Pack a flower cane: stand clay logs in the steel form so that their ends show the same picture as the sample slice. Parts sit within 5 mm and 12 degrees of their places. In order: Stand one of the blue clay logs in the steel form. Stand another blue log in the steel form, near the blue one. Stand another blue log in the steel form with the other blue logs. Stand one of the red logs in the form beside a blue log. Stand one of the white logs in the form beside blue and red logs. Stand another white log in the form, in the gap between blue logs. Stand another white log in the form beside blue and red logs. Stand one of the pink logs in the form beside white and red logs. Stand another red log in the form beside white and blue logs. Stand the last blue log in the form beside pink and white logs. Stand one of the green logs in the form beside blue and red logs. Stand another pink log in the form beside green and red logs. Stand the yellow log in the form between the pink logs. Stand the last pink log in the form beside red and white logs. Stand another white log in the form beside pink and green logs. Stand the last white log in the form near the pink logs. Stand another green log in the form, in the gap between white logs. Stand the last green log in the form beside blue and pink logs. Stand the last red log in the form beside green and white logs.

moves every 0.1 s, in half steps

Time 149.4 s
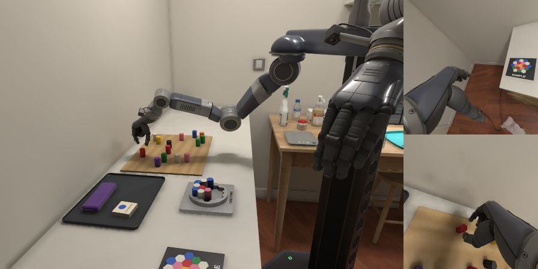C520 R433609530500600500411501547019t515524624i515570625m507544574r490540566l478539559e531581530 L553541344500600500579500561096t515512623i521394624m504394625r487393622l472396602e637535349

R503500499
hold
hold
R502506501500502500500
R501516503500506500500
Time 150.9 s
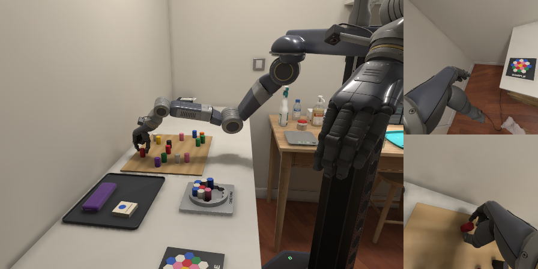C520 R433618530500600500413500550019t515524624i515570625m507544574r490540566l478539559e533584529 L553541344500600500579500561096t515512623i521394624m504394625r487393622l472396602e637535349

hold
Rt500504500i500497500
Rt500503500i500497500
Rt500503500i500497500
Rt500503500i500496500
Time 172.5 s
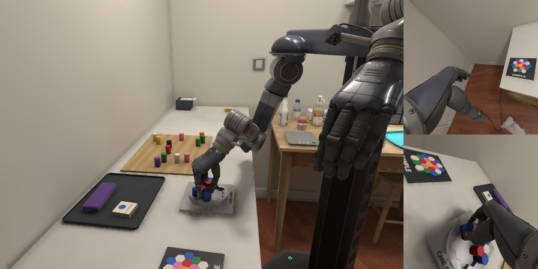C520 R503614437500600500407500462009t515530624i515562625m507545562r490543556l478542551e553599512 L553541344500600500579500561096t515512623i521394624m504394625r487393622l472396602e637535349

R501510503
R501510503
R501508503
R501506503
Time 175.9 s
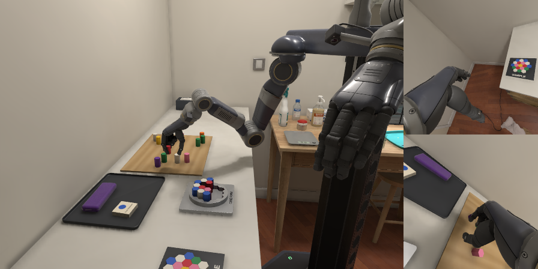C520 R470605496500600500402500521019t515523624i515570626m506544574r490540566l479539560e553597523 L553540344500600500579500561096t515512623i521394624m504394625r487393622l472396602e637535349

R454500587500522500500
R461502577500520500500
R468504563502516501500
R479514543502510501500
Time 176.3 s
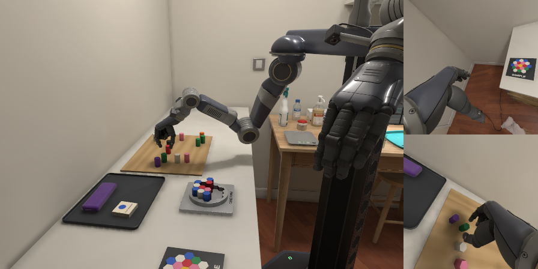C520 R461606513500600500406500535019t515523624i515570626m506544574r490540566l479539560e549595527 L553541344500600500579500561096t515512623i521394624m504394625r487393622l472396602e637535349

R490522522
R499518509499502502500
hold
hold
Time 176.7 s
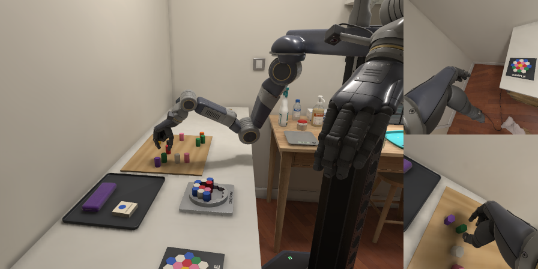C520 R459609516500600500407500537019t515523624i515570626m506544574r490540566l479539560e550595527 L553541344500600500579500561096t515512623i521394624m504394625r487393622l472396602e637535349

R503500499
hold
hold
R503500499
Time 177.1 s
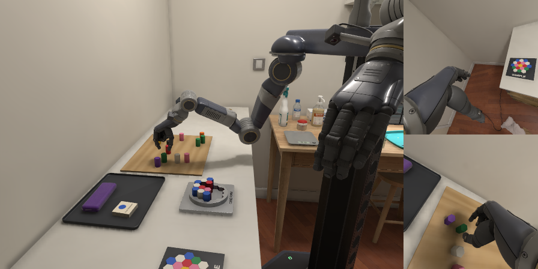C520 R460609516500600500407500537019t515523624i515570626m506544574r490540566l479539560e551595526 L553541344500600500579500561096t515512623i521394624m504394625r487393622l472396602e637535349

hold
R501498498
hold
hold
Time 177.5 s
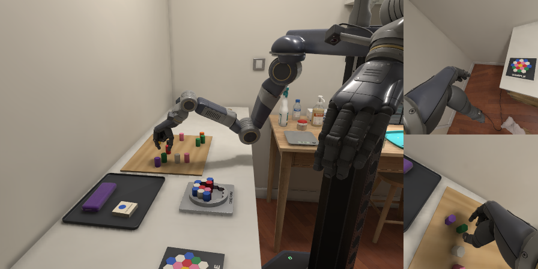C520 R460609516500600500407500537019t515523624i515570626m506544574r490540566l479539560e550595526 L553541344500600500579500561096t515512623i521394624m504394625r487393622l472396602e637535349

R501512503
R501524503500502500500
R499528502
R500528500500502500500
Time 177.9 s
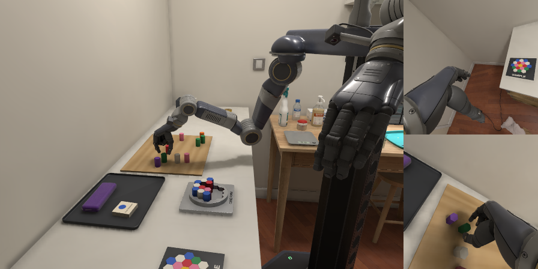C520 R459614516500600500408500538019t515523624i515570626m506544574r490540566l479539560e552596525 L553541344500600500579500561096t515512623i521394624m504394625r487393622l472396602e637535349

R502524501
R502518501
R502510501
hold
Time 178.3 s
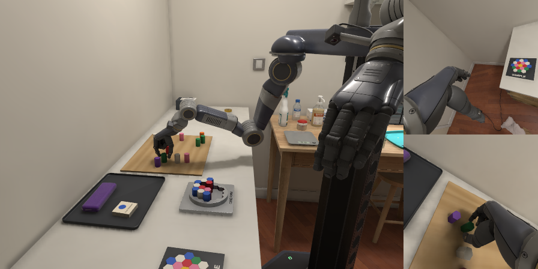C520 R459618516500600500408500539019t515523624i515570626m506544574r490540566l479539560e554597524 L553541344500600500579500561096t515512623i521394624m504394625r487393622l472396602e637535349

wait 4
R501496503
hold
hold
hold
Rt500505500i500494500
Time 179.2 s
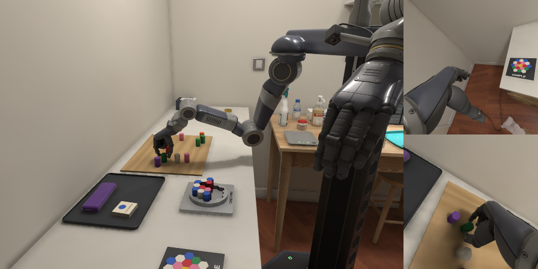C520 R459618516500600500408500539019t515523624i515570626m506544574r490540566l479539560e554597525 L553541344500600500579500561096t515512623i521394624m504394625r487393622l472396602e637535349

hold
Ri500494500
Rt500504500i500494500
Rt500504500i500494500
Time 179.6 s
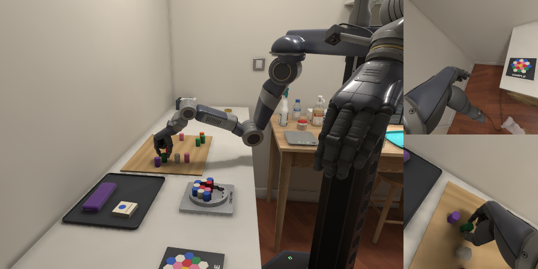C520 R459618516500600500408500539011t515528624i515564626m506544574r490540566l479539560e554597525 L553541344500600500579500561096t515512623i521394624m504394625r487393622l472396602e637535349

Rt500501500i500498499
Rt500503499i501495498l500500499
Rt500508498i501491497m500500497r500500497l500500498
Rt501512497i502488497l501500497
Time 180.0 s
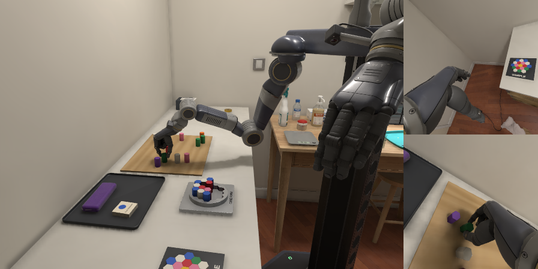C520 R459618516500600500408500539010t515528624i516562625m506544574r490540565l479539559e554597525 L553541344500600500579500561096t515512623i521394624m504394625r487393622l472396602e637535349

Rm500500497r500500497
R502488501t502513497m500500497r500500497l501501497
R502470501t501513497m500500497r500500497e487490513
R502448501500498500500m500500497r500500497l500500498
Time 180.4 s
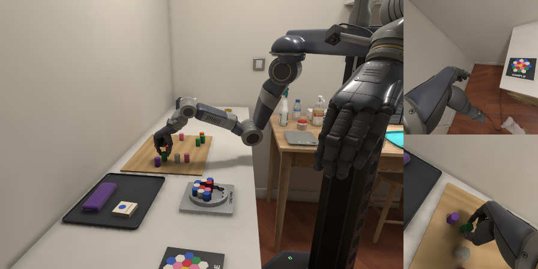C520 R459615516500600500408500539009t515529624i516561626m506544569r490540561l479540555e552596526 L553541344500600500579500561096t515512623i521394624m504394625r487393622l472396602e637535349

R503432499500492500500m500500497r500500497l500500498
R512436489500484500500
R525452473500474500500m500500497r500501497l500501498
R535472461500466500500
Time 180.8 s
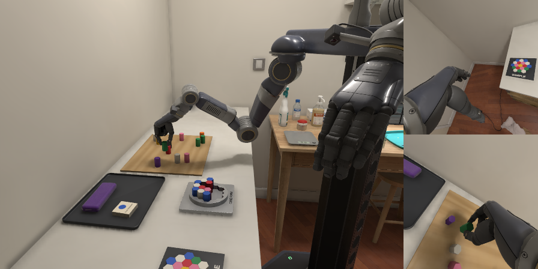C520 R461602513500600500404500527009t515529624i516561626m506544566r490540558l479540553e549594528 L553541344500600500579500561096t515512623i521394624m504394625r487393622l472396602e637535349

R540488457500464500500m500500497l500501498
R540496457500464500500
R540500457498464499500m500501498r499501499l500501499e522510500
R538500458498464499500
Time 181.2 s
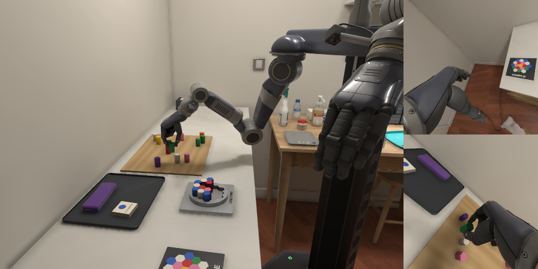C520 R470601503500600500400500500009t515529624i516561626m506545563r490541557l478541551e554596527 L553541344500600500579500561096t515512623i521394624m504394625r487393622l472396602e637535349

R535500461500464500500
R535498461500464500500t502512496r500502499
R536498464500466500500
R534500463498466499500
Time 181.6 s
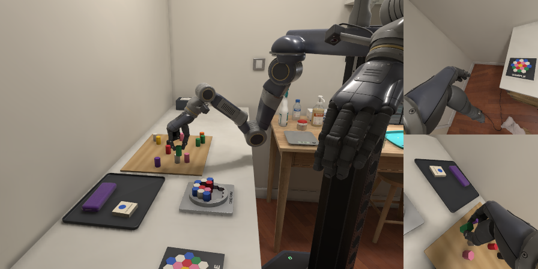C520 R478601495499600500404500473009t515530624i516561626m506545563r490543556l478541551e558598526 L553541344500600500579500561096t515512623i521394624m504394625r487393622l472396602e637535349

R534500463498464499500
R534498463500464500500
R534498463500464500500
R534500463498464499500
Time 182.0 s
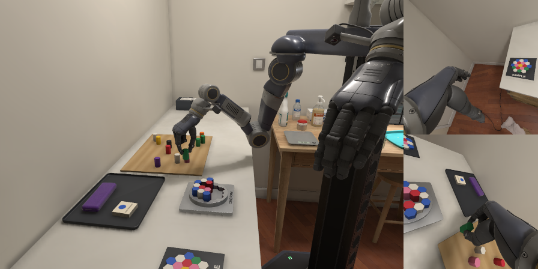C520 R485601486500600500415500448009t516530624i516561626m506545563r490543556l478541551e560599524 L553541344500600500579500561096t515512623i521394624m504394625r487393622l472396602e637535349

R534500463498464499500
R534500463500466500500e498498506
R534498463500466500500
R533498464500464500500
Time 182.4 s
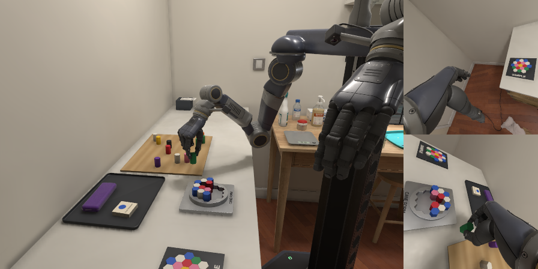C520 R492601477500600500432500427009t516530624i516561626m506545563r490543556l478541551e560599525 L553541344500600500579500561096t515512623i521394624m504394625r487393622l472396602e637535349

R535500461500464500500
R536500459498466499500
R539498459498464499500
R540500457500464500500
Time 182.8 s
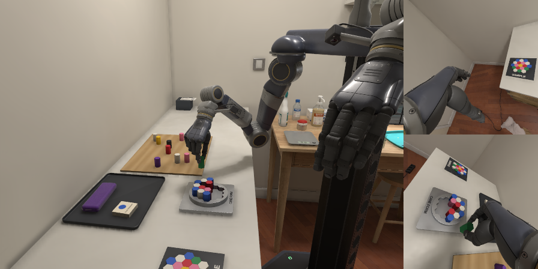C520 R500601468500600500455500411009t516530624i516561626m506545563r490543556l478541551e558599525 L553541344500600500579500561096t515512623i521394624m504394625r487393622l472396602e637535349

R541500455500464500500
R541500455500466500500
R540504454500470500500
R532510466498476499500
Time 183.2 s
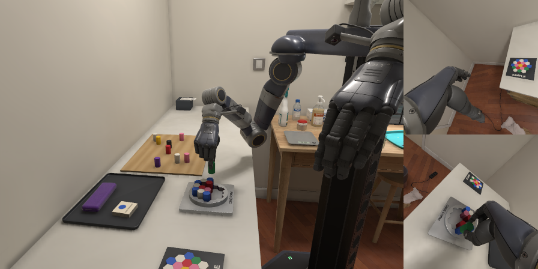C520 R509601458500600500479500402009t516530624i516561626m506545563r490543556l478541551e556598523 L553541344500600500579500561096t515512623i521394624m504394625r487393622l472396602e637535349

R519516482498486499500
R509516494
R503508499
hold
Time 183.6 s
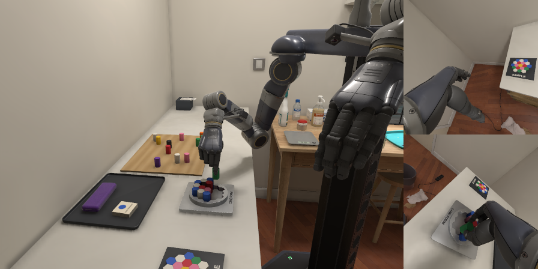C520 R511604455500600500485500401009t516530624i516561626m506545563r490543556l478541551e557599522 L553541344500600500579500561096t515512623i521394624m504394625r487393622l472396602e637535349

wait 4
R501500503
hold
hold
Rt502511497i501488496
hold
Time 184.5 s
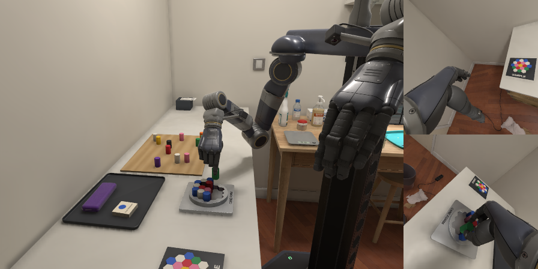C520 R511604455500600500485500401009t516530624i516561626m506545563r490543556l478541551e558599522 L553541344500600500579500561096t515512623i521394624m504394625r487393622l472396602e637535349

hold
hold
hold
hold
R502502501
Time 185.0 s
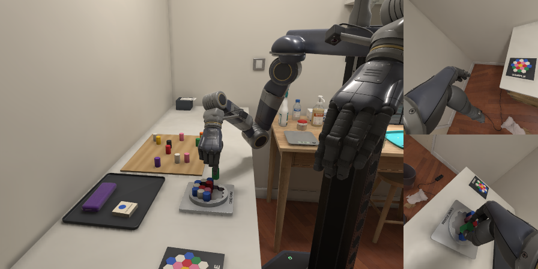C520 R511604455500600500485500401009t517529624i515561626m506545563r490543556l478541551e558599522 L553541344500600500579500561096t515512623i521394624m504394625r487393622l472396602e637535349

R502506501499498502500
R500508500497496501500t500511497e507500504
R500510500497498501500e507500504
R501510503
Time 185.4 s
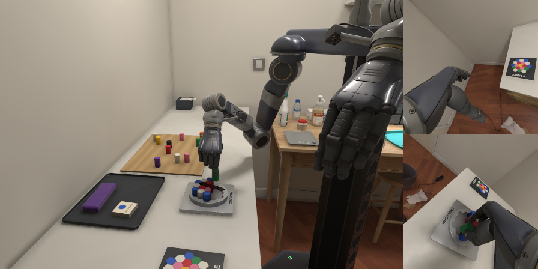C520 R511606455500600498487498401009t516529624i515561626m506545563r490543556l478541551e559599522 L553541344500600500579500561096t515512623i521394624m504394625r487393622l472396602e637535349

R501510503
R502510501
R502510501
R502510501
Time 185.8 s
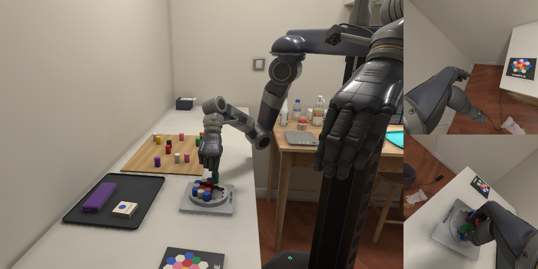C520 R511609455500600498487498401009t516529624i515561626m506545563r490543556l478541551e561600522 L553541344500600500579500561096t515512623i521394624m504394625r487393622l472396602e637535349

R502510501
R502510501
R501510503
R501512503
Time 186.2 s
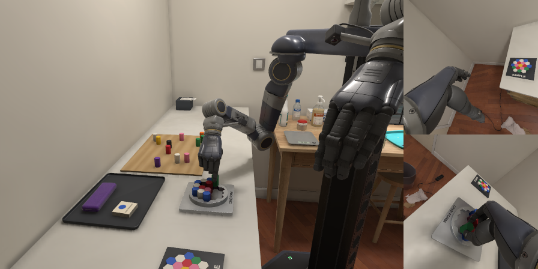C520 R511611455500600498486498401009t516529624i515561626m506545563r490543556l478541551e564601521 L553541344500600500579500561096t515512623i521394624m504394625r487393622l472396602e637535349

R502512501
R502510501
R502510501
R502510501t499511497
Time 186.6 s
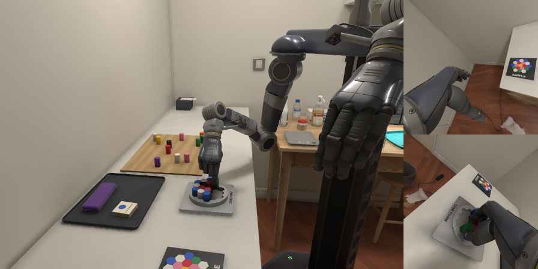C520 R511614455500600498487498401009t516529624i515561626m506545563r490543556l478541551e566601520 L553541344500600500579500561096t515512623i521394624m504394625r487393622l472396602e637535349

R502510504
R502510504
R501508503
R501506503
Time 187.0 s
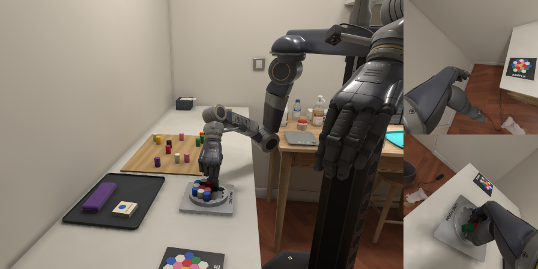C520 R511616455500600498487498401009t515530624i515561626m506545563r490543556l478541551e568602519 L553541344500600500579500561096t515512623i521394624m504394625r487393622l472396602e637535349

hold
hold
hold
Rt500506499i501494498
Rt500499500i500499500
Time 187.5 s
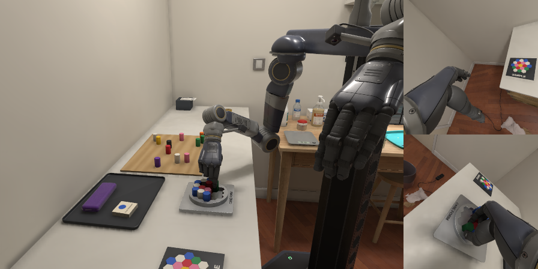C520 R511617455500600498487498401010t515529624i515562626m506545563r490543556l478541551e568602518 L553541344500600500579500561096t515512623i521394624m504394625r487393622l472396602e637535349

Rt500498500i500501500
R502500501t500497500i500502500
Rt500497500i500503500
Rt500494500i500508500m500500502r500499502l500499501
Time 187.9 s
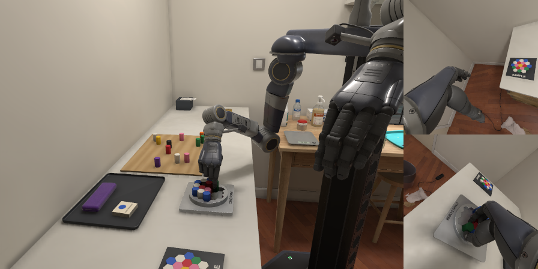C520 R511617455500600498486498401014t515526624i515564626m506545563r490543556l478541551e568602518 L553541344500600500579500561096t515512623i521394624m504394625r487393622l472396602e637535349

Rt500497500m500498506r500496503l501497503
Ri500504499m500499504r500499505l501498505
Rm500500506r500499504l500499503
Rm500500506r500500506l500500502
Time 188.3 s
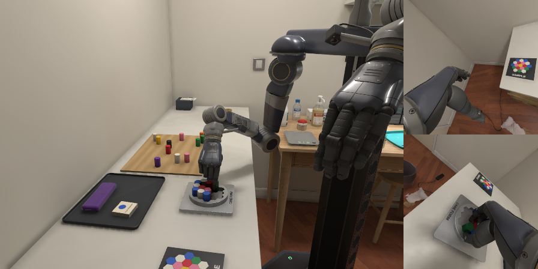C520 R511617455500600498487498401020t515523624i515570625m506544568r490541560l479539555e568602518 L553541344500600500579500561096t515512623i521394624m504394625r487393622l472396602e637535349

R501488503l500501503
R501470503m500500502r500500504
R499454509500504500500m500500502l500500503
R496444521500508500500
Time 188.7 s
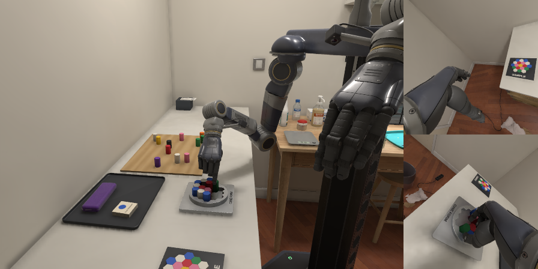C520 R511611456499600499485498401019t515523624i515571625m506544573r490540565l478540558e564601520 L553541344500600500579500561096t515512623i521394624m504394625r487393622l472396602e637535349

R489454543500516500500
R480476573500524500500l501500501
R474494593500530500500
R474498598500532500500e532506502
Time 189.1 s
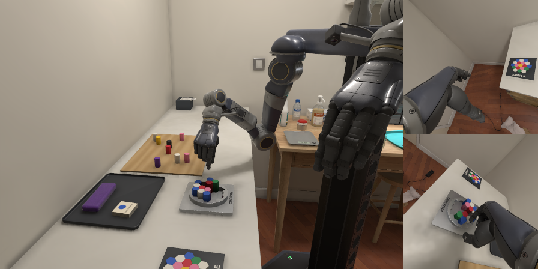C520 R506605470499600498469498405019t515523624i515571625m506544574r490540566l479539560e567601521 L553541344500600500579500561096t515512623i521394624m504394625r487393622l472396602e637535349

R475500596500534500500
R475500592501534498500
R476500587501534498500
R475500584503534499500
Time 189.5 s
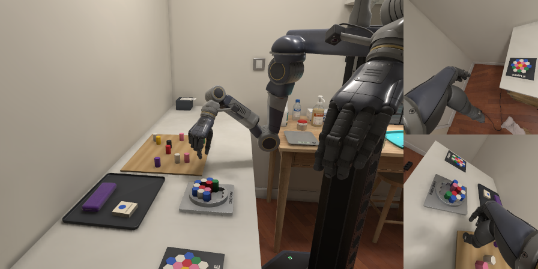C520 R501605490499600498445498416019t515523624i515571625m506544574r490540566l479539560e571602521 L553541344500600500579500561096t515512623i521394624m504394625r487393622l472396602e637535349

R477500583502534501500
R478500581500534500500
R479500582501534498500
R478498581503534499500e491500499
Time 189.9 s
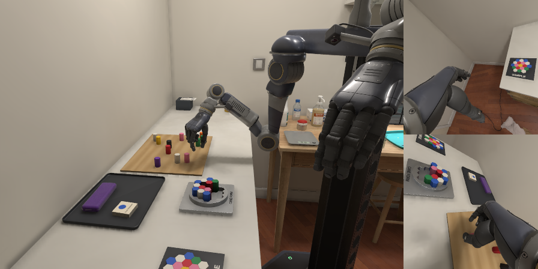C520 R495605508499600499425499434019t515523624i515571625m506544574r490540566l479539560e572602522 L553541344500600500579500561096t515512623i521394624m504394625r487393622l472396602e637535349

R477498578502534501500e489500495
R478500577500534500500
R479500579500534500500
R479498582502534501500
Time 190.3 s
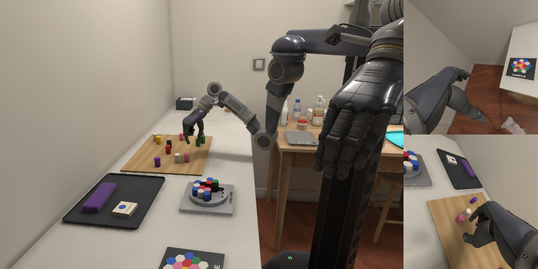C520 R490605526499600499411499455019t515523624i515571625m506544574r490540566l479539560e569601523 L553541344500600500579500561096t515512623i521394624m504394625r487393622l472396602e637535349

R479498579502534501500e482496510
R478500581500534500500
R477500583500534500500
R477498586501536498500
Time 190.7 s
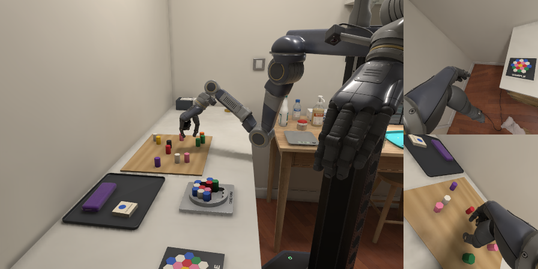C520 R485605544500600499402499480019t515523624i515571625m506544574r490540566l479539560e565600527 L553541344500600500579500561096t515512623i521394624m504394625r487393622l472396602e637535349

R478498588502536501500
R477500590502534501500
R475500592500532500500
R475498592500530500500
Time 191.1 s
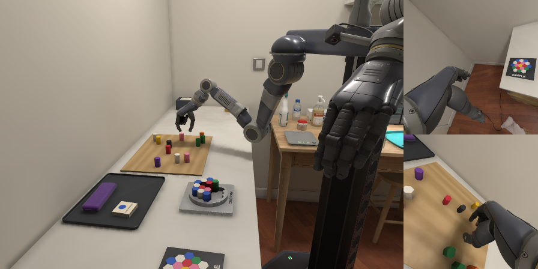C520 R479605563500600499400500506019t515523624i515571625m506544574r490540566l479539560e560596533 L553541344500600500579500561096t515512623i521394624m504394625r487393622l472396602e637535349

R478500584502528501500
R482506567502522501500
R488514547502514501500
R495522526
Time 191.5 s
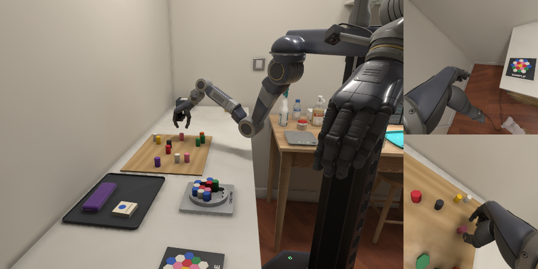C520 R475607579500600499403500523019t515523624i515571625m506544574r490540566l479539560e556593538 L553541344500600500579500561096t515512623i521394624m504394625r487393622l472396602e637535349

R499518509502502501500e507500500
R502508501e506500502
hold
R503500499500500500500
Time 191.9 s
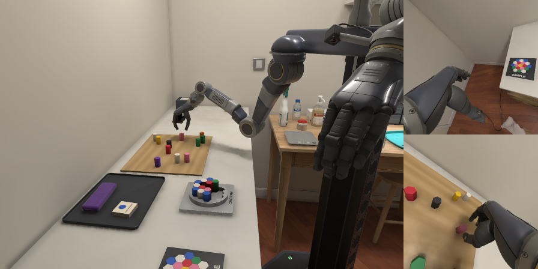C520 R474609580500600500403500524019t515523624i515571625m506544574r490540566l479539560e557593538 L553541344500600500579500561096t515512623i521394624m504394625r487393622l472396602e637535349

hold
R500504500500502500500
R500516500500504500500
R500526500500504500500
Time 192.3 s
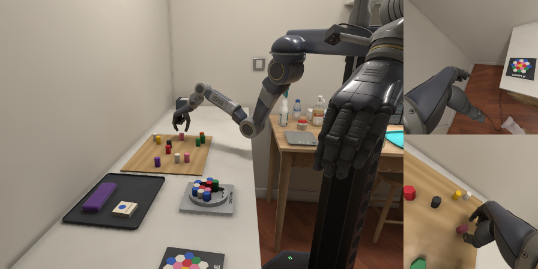C520 R474612580500600500403500525019t515523624i515571625m506544574r490540566l479539560e557593537 L553541344500600500579500561096t515512623i521394624m504394625r487393622l472396602e637535349

R500530500500504500500
R502526501
R503520499
R503514499
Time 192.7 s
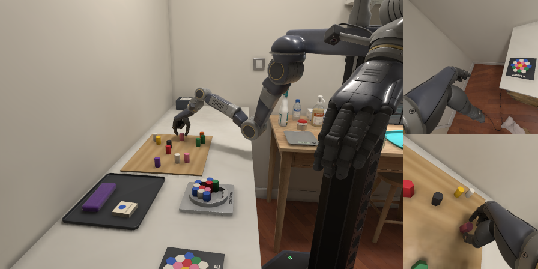C520 R474617580500600500404500527019t515523624i515571625m506544574r490540566l479539560e558595535 L553541344500600500579500561096t515512623i521394624m504394625r487393622l472396602e637535349

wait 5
R503498499
hold
R503498499
hold
hold
Rt500504500i499497500
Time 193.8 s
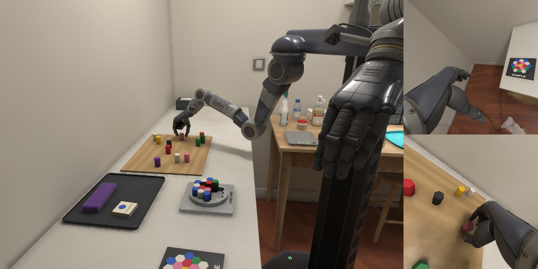C520 R474618580500600500404500527019t515523624i515571625m506544574r490540566l479539560e559595535 L553541344500600500579500561096t515512623i521394624m504394625r487393622l472396602e637535349

hold
Rt500504500i500496500
Rt500504500i500496500
Ri500496500
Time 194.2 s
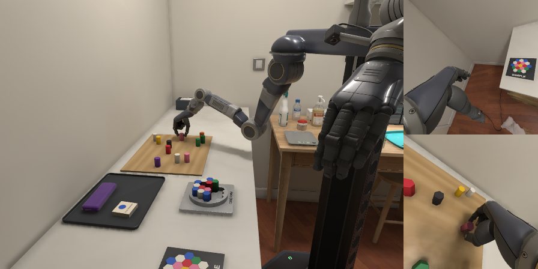C520 R474618579500600500404500527013t515528624i515567625m507544574r490540566l479539560e559595535 L553541344500600500579500561096t515512623i521394624m504394625r487393622l472396602e637535349

Rt500503500i500496500
Rt500503500i500496500
Rt500499500i500499500
Rt501503499i501496499m500500499l500500499
Rt501508498i502492498m500500497r500500497l500500497
